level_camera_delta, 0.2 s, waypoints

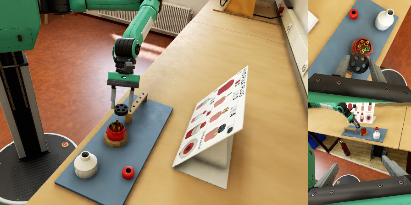R -638 286 533, 83 54 17, 18 4 -98, 110. L -51 522 650, 0 87 -50, -100 0 -1, 49. Camera 652, 8 60 80, 99 -13 0

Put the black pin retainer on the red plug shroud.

R500500500500500500500 L493498496499504500490
